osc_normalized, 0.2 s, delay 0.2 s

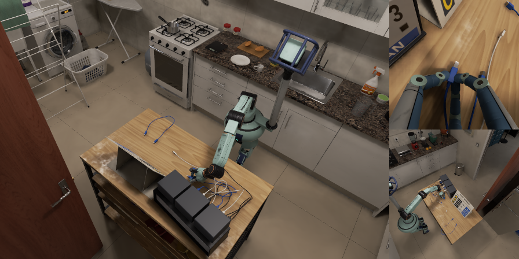R 637 42 43, 6 -61 -79, -100 -9 -1, 6, tips 0 -18 146, 5 5 145, -5 6 142. Base. Camera 1480 641 1574, -56 -41 -72, -64 77 6

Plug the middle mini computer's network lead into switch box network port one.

[0.010, 0.036, 0.125, 0.091, -0.103, 0.163, 1.00, 0.000, 0.000, 0.000, 0.008, -0.007, 0.002, 0.000, 0.000, 0.000, 0.000, 0.000, 0.000]
